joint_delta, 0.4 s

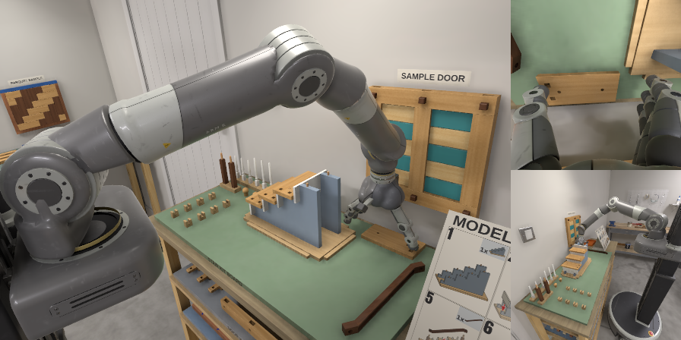R joints 19 70 30 71 -45 46 -93, 770 6 63, 15 10 -98, -12 99 8, 152, tips 0 -96 173, 30 94 176, 0 94 176, -30 94 176. Torso joints 880. Base. Camera 93 -557 647, 43 81 -41, 86 -50 -11

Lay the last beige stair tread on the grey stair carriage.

R501510502494502497497500t500499500i500500500m500500500r500499500 B500500500
